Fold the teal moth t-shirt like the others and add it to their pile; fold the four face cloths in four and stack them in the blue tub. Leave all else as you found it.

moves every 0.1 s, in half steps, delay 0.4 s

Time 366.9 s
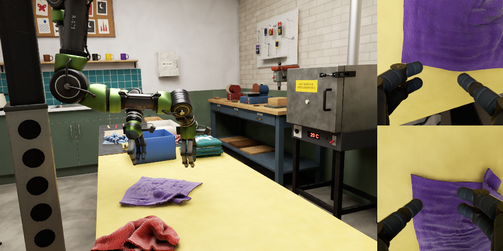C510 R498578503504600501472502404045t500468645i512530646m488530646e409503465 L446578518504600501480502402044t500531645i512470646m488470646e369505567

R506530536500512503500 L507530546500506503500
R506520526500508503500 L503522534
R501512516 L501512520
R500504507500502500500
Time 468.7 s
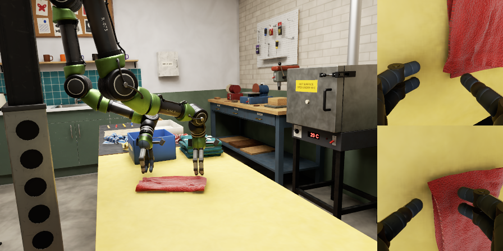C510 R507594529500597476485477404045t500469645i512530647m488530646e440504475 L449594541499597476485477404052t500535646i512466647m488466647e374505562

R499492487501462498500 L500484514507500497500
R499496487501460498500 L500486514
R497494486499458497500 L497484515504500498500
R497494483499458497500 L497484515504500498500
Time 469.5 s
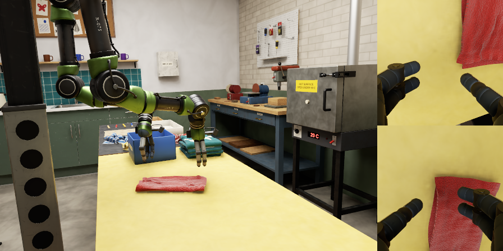C510 R507586528506599488512488401045t500469645i512530647m488530646e436505471 L450583547502599490484491402052t500535646i512466647m488466647e368505562

R501496481499460497500 L499484519
R499494480499460497500 L499482519505500496500
R498496479499458497500 L497482518
R498496479499458497500 L497482518504500498500
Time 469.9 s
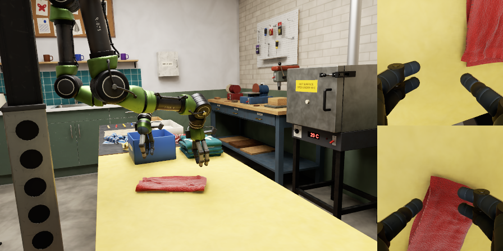C510 R507585524510599491538487408045t500469645i512530647m488530646e436505471 L450580550504600493484493401052t500535646i512466647m488466647e367505561

R499496480498460499500 L497484518504500498500
R499494480498460499500 L497484518506500499500
R501494481498460499500 L497484518506500499500
R499496480499460497500 L497484518504500498500
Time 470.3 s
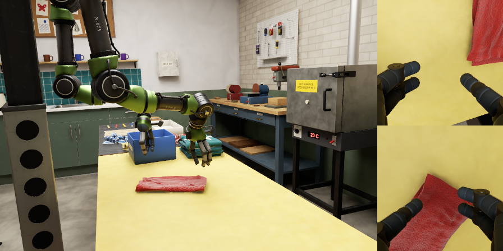C510 R508584522514599493556487418045t500469645i512530647m488530646e437505471 L450578553506600495484496401052t500535646i512466647m488466647e366505561

R499496480499460497500 L497484518505500496500
R499496480499458497500 L499484519
R499494480498458499500 L497484518504500498500
R501494481498460499500 L499482519504500498500
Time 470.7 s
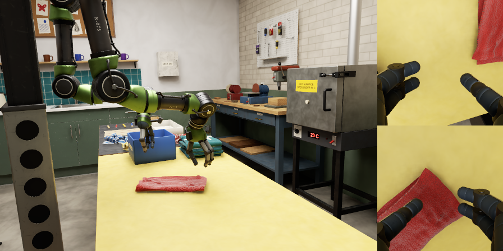C510 R508584518516599496574486434045t500469645i512530647m488530646e437505471 L450575556506600497484499401052t500535646i512466647m488466647e365505561

R501496481498460499500 L497484518504500498500
R501496481499462497500 L499484516504500498500
R500496483501466498500 L498486513504500498500
R499496487501474498500 L498488511504500498500
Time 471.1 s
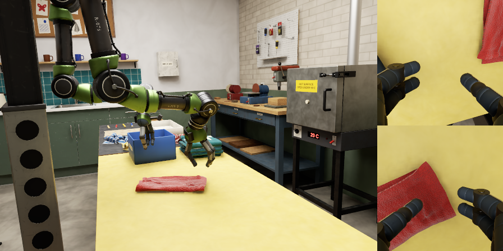C510 R508583515518598501589484457045t500469645i512530647m488530646e438505471 L450572560508600500484501401052t500535646i512466647m488466647e364505560

R498498489500482500500 L497492508
R499498494498490499500
hold
hold
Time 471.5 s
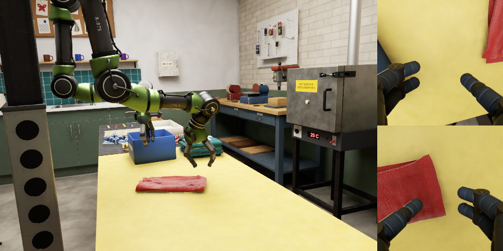C510 R508583512518598504595483475045t500469645i512530647m488530646e438505471 L450570562509600502484503401052t500535646i512466647m488466647e363505560

hold
R498508499499498504500t500498500i500502500m500502500
R498520499499498509500
R497534501497498515500
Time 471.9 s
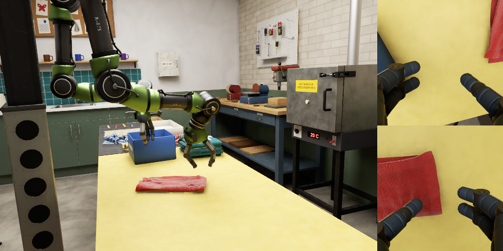C510 R508583511518598505597483483045t500469645i512530647m488530646e438505471 L450569563510599503484504401052t500535646i512466647m488466647e363505560

R497546501496498519500
R499550502497498522500
R500552500497496522500
R499548502497496522500
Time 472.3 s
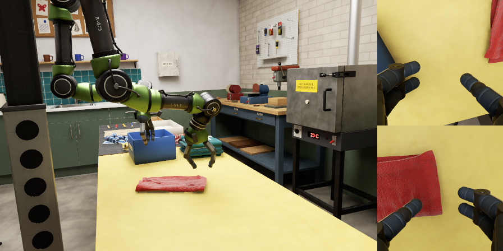C510 R508584511516599505598485484047t500468645i512531647m488531646e440504472 L450569563510599503484504401052t500535646i512466647m488466647e363505560

R497542501496496519500
R497534501497498515500
R497524501498498511500
R498516499
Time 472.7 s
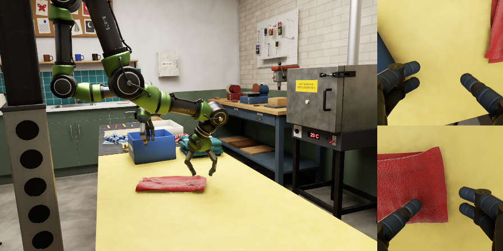C510 R508593511503600503599498486048t500467645i512532646m488532646e453501477 L450569563510599503484504401052t500535646i512466647m488466647e363505560

R498510499
R498508499
R498508499
R497510501
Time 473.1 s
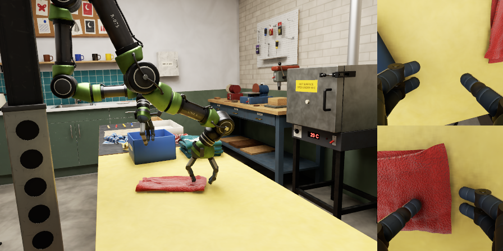C510 R508599511494600501599506487048t500467645i512532646m488532646e461499480 L450569563510599503484504401052t500535646i512466647m488466647e363505560

R497510501
hold
R498504499t500499500
hold
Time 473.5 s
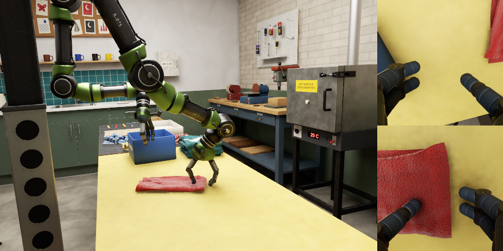C510 R508601511493600501599507488048t500467645i512532646m488532646e464497481 L450569563510599503484504401052t500535646i512466647m488466647e363505560

hold
hold
Rt500504500i500495500m500495500
R496502499
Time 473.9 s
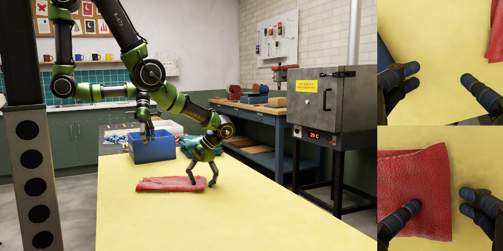C510 R508602511493600501599507488048t500467645i512532646m488532646e465497482 L450569563510599503484504401052t500535646i512466647m488466647e363505560

Rt500505500
R494502501499500497500i500495500m500496500
R494502501t500504500i500495500m500496500
Rt500504500m500496500
R496502499499500497500t500504500i500496500m500496500
Rt500504500i500496500m500496500
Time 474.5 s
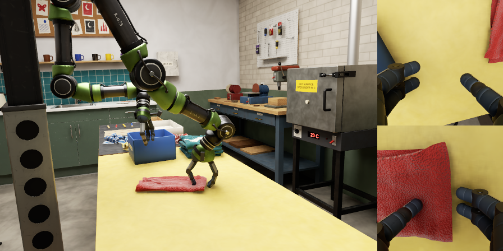C510 R508602511493600501599507488042t500469645i512528646m488528646e465497482 L450569563510599503484504401052t500535646i512466647m488466647e363505560

R496504499501502496500t500504500i500496500m500496500
R496504499t500504500i500496500m500496500
R496504499t500499500i500496500m500496500
R496504499498500496500i500496500m500496500
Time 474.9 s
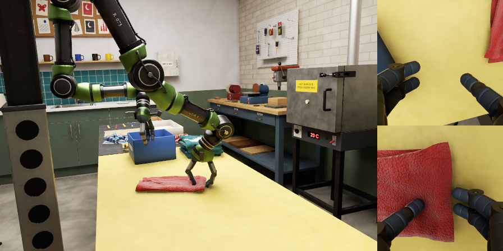C510 R507602511494600501599506488034t500472645i512523646m488523646e463497481 L450569563510599503484504401052t500535646i512466647m488466647e363505560

R496504499i500496500m500496500
Ri500496500m500496500
R496502499499500497500i500495500m500496500
Ri500495500m500496500
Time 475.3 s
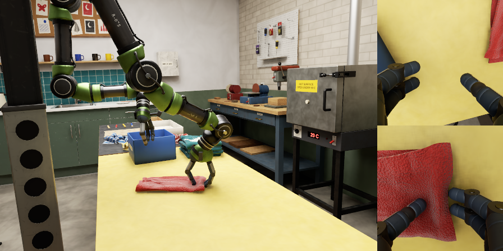C510 R506602511495600501599505487028t500473645i512518646m488519646e462498481 L450569563510599503484504401052t500535646i512466647m488466647e363505560

Ri500495500m500495500
R496504499i500495500m500495500
Ri500495500m500495500
Ri500495500m500495500
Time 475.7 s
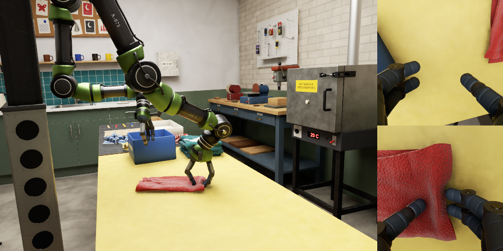C510 R506602511496600500599504487025t500473644i512515646m488515646e461498481 L450569563510599503484504401052t500535646i512466647m488466647e363505560

Ri500495500m500495500
Ri500494500m500495500
Ri500494500m500494500
Ri500494500m500494500
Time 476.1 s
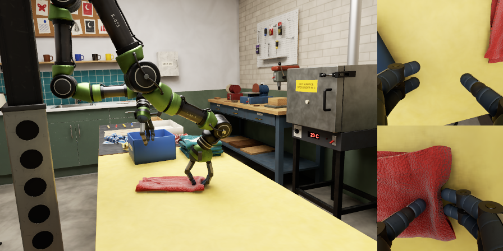C510 R506602511496600500599504488020t500473644i512510647m488511647e460499481 L450569563510599503484504401052t500535646i512466647m488466647e363505560

Ri500498499m500496499
Rt500509498i500492496m500492496
Rt500519494i500485491m500486492
Rt500526490i500480488m500482489
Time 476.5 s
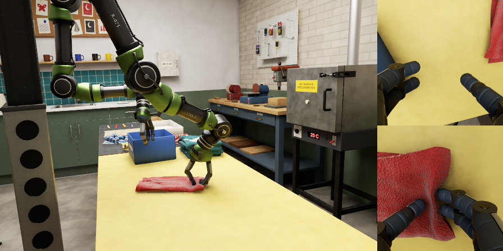C510 R506602511496600500599504488015t500473644i512504647m488506647e460498481 L450569563510599503484504401052t500535646i512466647m488466647e363505560

Ri500483490m500485491
hold
hold
R496494499502500494500
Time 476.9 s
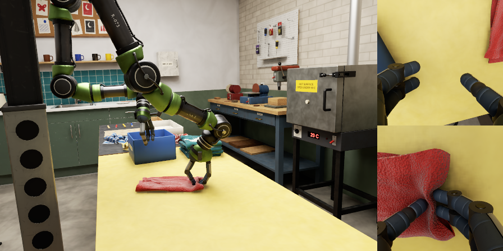C510 R506602512496600500599504488005t500477644i512498645m488499645e460499481 L450569563510599503484504401052t500535646i512466647m488466647e363505560

R491484499502500489500
R487472498504500483500
R482460497505500479500
R477454499505500479500
R473454501504500481500
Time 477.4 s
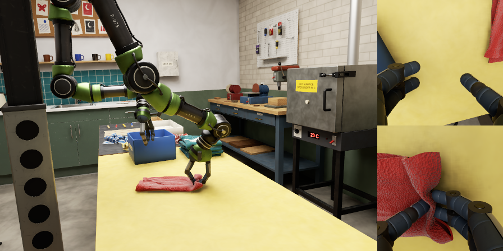C510 R506602512498600501599502488001t500479643i512498645m488497644e457500479 L450569564510599503484504401052t500535646i512466647m488466647e363505560

R469456503503500485500
R467458502504502488500
R466462503502500489500m500486492
R464464502502500489500
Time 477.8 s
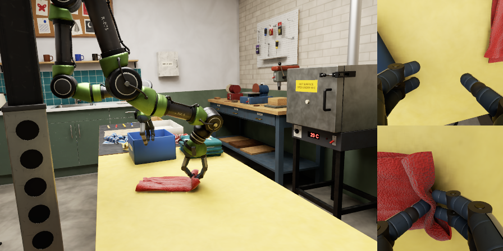C510 R503596512508600503599492488001t500479643i512498645m488497644e446503475 L450569563510599503484504401052t500535646i512466647m488466647e363505560

R462464503502500489500
R460466502504500491500
R457470502503500492500
R454474503502500494500
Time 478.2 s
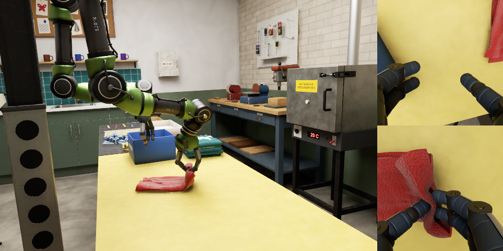C510 R498588512517598505598484487001t500480643i512498645m488497644e432505469 L450569563510599503484504401052t500535646i512466647m488466647e363505560

R452482503499498494500
R452486503499498494500
R451490505499498494500
R449492504498498496500
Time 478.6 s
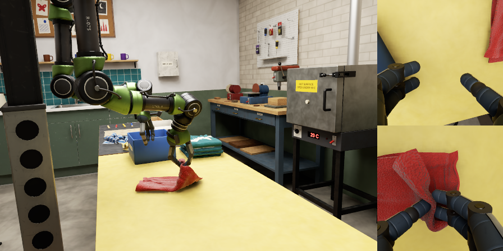C510 R491583513521597506597479487001t500480643i512498645m488497644e424505464 L450569563510599503484504401052t500535646i512466647m488466647e363505560

R447496502498498496500
R447500502498498496500
R447506502497498498500
R452512503496498499500
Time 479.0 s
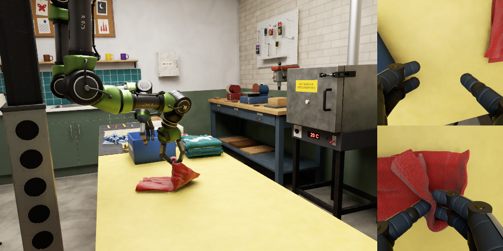C510 R483581513524597505596476488001t500480643i512498645m488497644e418504459 L450569564510599503484504401052t500535646i512466647m488466647e363505560

R454520503494498501500
R456524504493500503500
R459528503492500504500
R459528503491500503500
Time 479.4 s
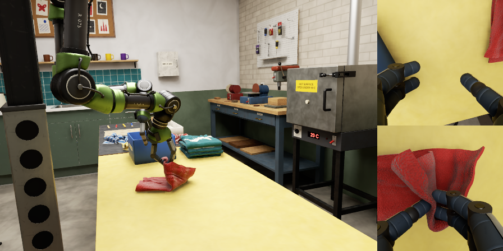C510 R475581514526596504596474490001t500480643i512498645m488497644e415504455 L450569563510599503484504401052t500535646i512466647m488466647e363505560

R462530503492500497500
R462534503493502493500
R463536501495502489500
R463538501496502485500
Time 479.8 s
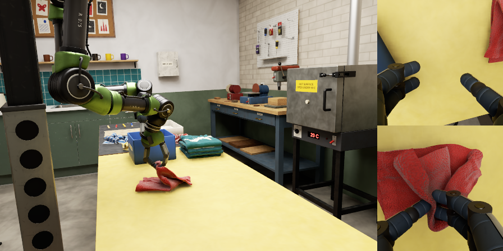C510 R468585515525597500597475491001t500480643i512498645m488497644e415503452 L450569563510599503484504401052t500535646i512466647m488466647e363505560

R467534502497502486500
R472532502499502487500
R479524502500502490500
R483520500
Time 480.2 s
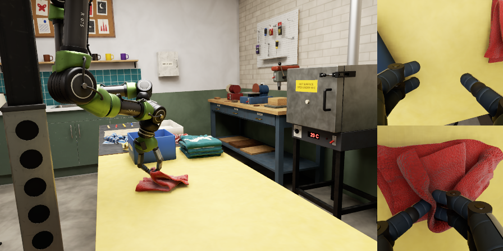C510 R462591515529596495595471492001t500480643i512498645m488497644e416503450 L450569563510599503484504401052t500535646i512466647m488466647e363505560

hold
Ri500482490
hold
hold
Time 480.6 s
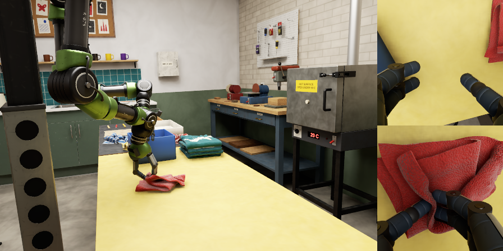C510 R457597515536593494593463491001t500480643i512498645m488497644e418503447 L450569563510599503484504401052t500535646i512466647m488466647e363505560

R496498499t500518494i500487492m500490494
R494498501t500507499i500504499m500507500
R492498502t500494502i500518501m500520502
R492498502t500488502i500524501m500525502
R490498500t500485503i500525501m500526502
Rt500491502i500520501m500519501
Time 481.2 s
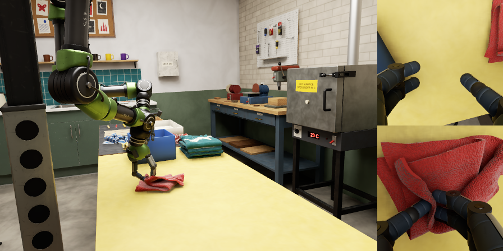C510 R457597515536593494593463491001t500480643i512499645m488498644e419503447 L450569563510599503484504401052t500535646i512466647m488466647e363505560

R491498499t500497500i500511500m500510500
R491498499m500504500
R490498500t500501500
R492498502
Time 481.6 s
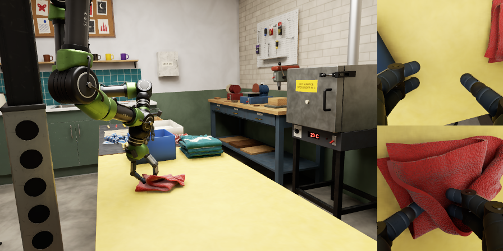C510 R455597516536593494592463491036t500470645i512523646m488523646e419503446 L450569563510599503484504401052t500535646i512466647m488466647e363505560

R492498502
R492498502
R490498500
R490498500
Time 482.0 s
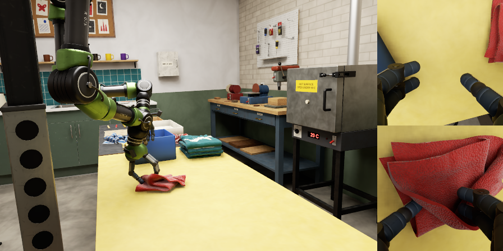C510 R454597516536593494592463491044t500468645i512530646m488530646e419503446 L450569563510599503484504401052t500535646i512466647m488466647e363505560

R483496500
R473494503499500502500
R459486506499500504500
R454478507502500508500
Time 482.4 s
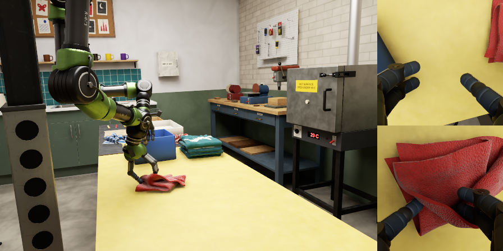C510 R453597516536593494592463491044t500469646i512530646m488530647e420502445 L450569563510599503484504401052t500535646i512466647m488466647e363505560

R463464504505500513500
R482450502507502517500
R504444498509504518500
R521446495509506518500
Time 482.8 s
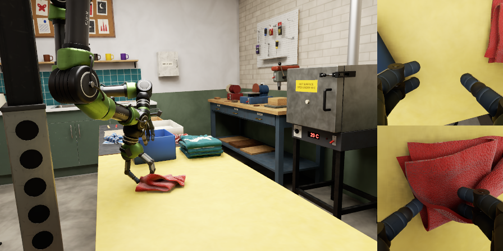C510 R449596517536593493593464491044t500469646i512530646m488530647e421502444 L450569563510599503484504401052t500535646i512466647m488466647e363505560

R537456492510512514500
R550468491509518508500
R557478488508520506500
R561484489507518505500
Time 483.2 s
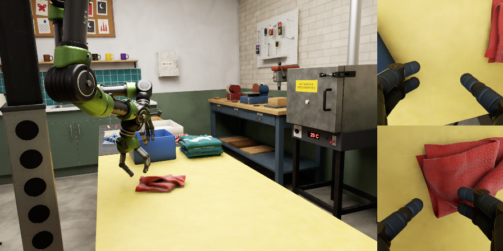C510 R445587517526597497596474488044t500469646i512530646m488530647e417501441 L450569563510599503484504401052t500535646i512466647m488466647e363505560

R561486489507518505500
R564486488507518505500
R562486487507518505500
R562488487505518503500
